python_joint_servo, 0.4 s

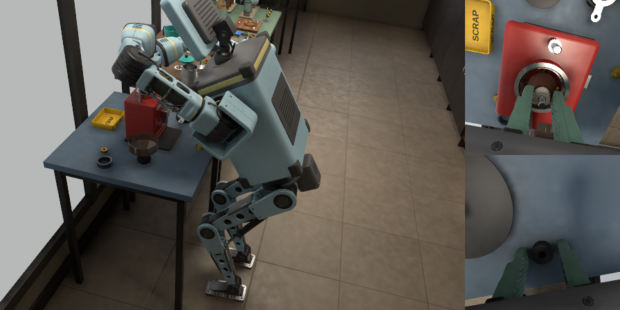R joints 122 43 -103 92 -91 76 -42, 560 -253 772, 0 1 -100, 100 0 0, 37. L joints 154 12 -101 96 120 -84 169, 444 -4 1007, 1 0 -100, -100 0 -1, 23. Torso joints 329. Base. Camera -181 1443 1837, 14 -79 -59, -97 -23 9
right.servo_j([2.121, 0.759, -1.791, 1.604, -1.585, 1.331, -0.725])
right.gripper.move(0.037)
left.servo_j([2.694, 0.210, -1.758, 1.677, 2.103, -1.471, 2.956])
left.gripper.move(0.023)
torso.move(0.329)
base.move(0.000, 0.000, 0.000)

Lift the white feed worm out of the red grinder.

right.servo_j([2.129, 0.762, -1.787, 1.610, -1.580, 1.340, -0.723])
left.servo_j([2.700, 0.210, -1.750, 1.669, 2.110, -1.482, 2.952])
left.gripper.move(0.000)
